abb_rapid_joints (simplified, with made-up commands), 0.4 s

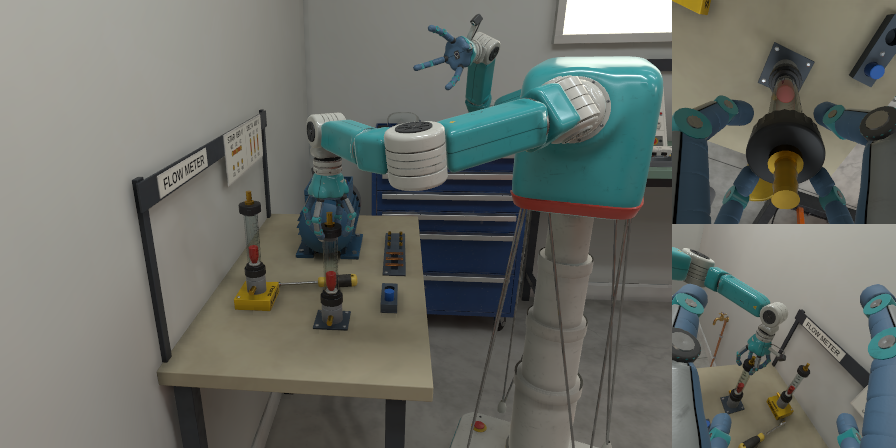R joints 54 34 -17 139 66 -58 134, 343 -10 566, 29 95 -7, 89 -30 -34, 126, tips 0 -73 123, 72 0 123, 0 72 123, -72 0 123. L joints 54 66 -52 97 -99 91 -51, 468 367 231, 0 1 -100, -1 -100 -1, 59, tips 0 36 123, 37 0 123, 0 -36 123, -37 0 123. Torso joints 545. Base. Camera -10 1284 628, 42 -84 -35, -90 -44 -2
T_ROB_R: MoveAbsJ [53.7,33.6,-17.4,138.6,65.9,-58.5,133.6], v10, fine, tool0;
T_ROB_R: g_MoveTo 126.1;
T_ROB_R: Set_thumb [0.0,-72.6,123.2];
T_ROB_R: Set_index [72.4,0.0,123.3];
T_ROB_R: Set_middle [0.0,72.4,123.3];
T_ROB_R: Set_ring [-72.4,0.0,123.3];
T_ROB_L: MoveAbsJ [54.5,66.5,-52.0,97.2,-98.6,91.0,-51.1], v10, fine, tool0;
T_ROB_L: g_MoveTo 59.3;
T_ROB_L: Set_thumb [0.0,36.4,122.7];
T_ROB_L: Set_index [36.9,0.0,123.0];
T_ROB_L: Set_middle [0.0,-36.3,122.9];
T_ROB_L: Set_ring [-36.6,0.0,122.8];
Set_torso [544.9];
Set_base [0.0,0.0,0.0];

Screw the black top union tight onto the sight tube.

T_ROB_R: MoveAbsJ [53.8,33.6,-17.3,138.5,66.0,-58.6,133.7], v10, fine, tool0;
T_ROB_L: MoveAbsJ [52.0,64.9,-47.9,97.2,-100.6,93.7,1.2], v50, fine, tool0;
T_ROB_L: g_MoveTo 59.1;
T_ROB_L: Set_thumb [0.0,36.5,122.7];
T_ROB_L: Set_index [37.3,0.0,123.0];
T_ROB_L: Set_middle [0.0,-36.5,122.9];
T_ROB_L: Set_ring [-36.2,0.0,122.7];
Set_torso [544.0];
Set_base [0.2,0.0,0.0];
